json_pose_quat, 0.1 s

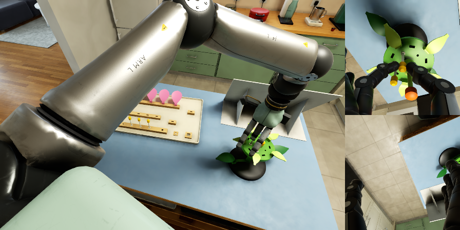R 464 -377 481, 0 0 -100, 0 100 0, 126, tips 0 -75 145, 23 74 147, 0 74 147, -23 74 147. L 585 -10 217, -2 1 -100, 99 -15 -2, 9, tips 0 15 145, 23 -88 140, 0 -13 147, -23 -86 141. Base. Head 34 48. Camera 122 42 716, 56 37 -74, 55 -83 0
{"right": {"position": [0.464, -0.377, 0.481], "rotation": [0.001, 0.000, -1.000, -0.001], "gripper": 0.126, "thumb": [0.000, -0.075, 0.145], "index": [0.023, 0.074, 0.147], "middle": [0.000, 0.074, 0.147], "ring": [-0.023, 0.074, 0.147]}, "left": {"position": [0.585, -0.010, 0.217], "rotation": [0.009, -0.758, -0.652, 0.006], "gripper": 0.009, "thumb": [0.000, 0.015, 0.145], "index": [0.023, -0.088, 0.140], "middle": [0.000, -0.013, 0.147], "ring": [-0.023, -0.086, 0.141]}, "base": [0.000, 0.000, 0.000], "head": [0.585, 0.833]}

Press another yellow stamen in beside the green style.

{"right": {"position": [0.463, -0.377, 0.481], "rotation": [0.000, 0.000, -1.000, 0.000]}, "left": {"position": [0.586, -0.010, 0.218], "gripper": 0.000, "thumb": [0.000, 0.012, 0.144], "index": [0.023, -0.092, 0.137], "middle": [0.000, -0.010, 0.146], "ring": [-0.023, -0.092, 0.137]}, "head": [0.587, 0.833]}
